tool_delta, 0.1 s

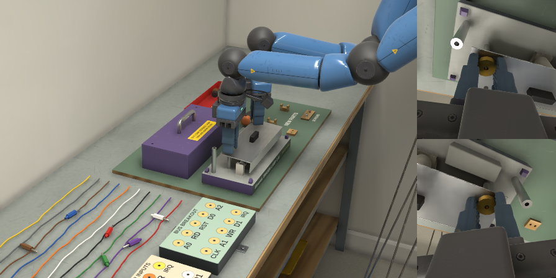R 153 764 1655, 1 100 0, -15 0 99, 23. L 73 764 1482, 0 100 0, 33 0 94, 22. Base. Camera 873, 1 45 89, 100 -2 0

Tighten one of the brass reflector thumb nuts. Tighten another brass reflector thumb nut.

R501500500500500556477 L500500500500500557478 B500500500
